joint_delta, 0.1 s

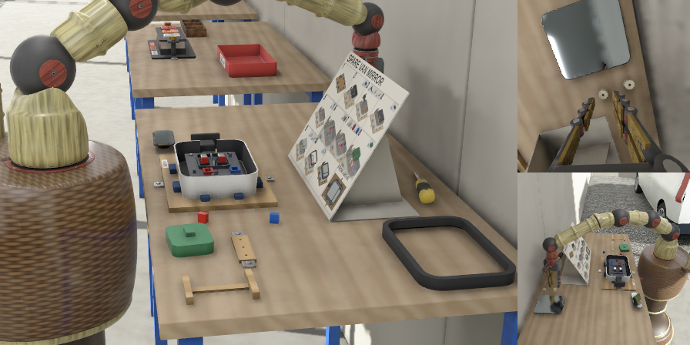R joints 0 59 12 41 0 68 126, 853 -6 54, 0 0 -100, 80 -60 0, 37. Torso joints 229. Base. Camera -467 -1617 658, 50 80 -33, 85 -53 1

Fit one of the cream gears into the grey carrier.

R500501501500500498500500 B500500500
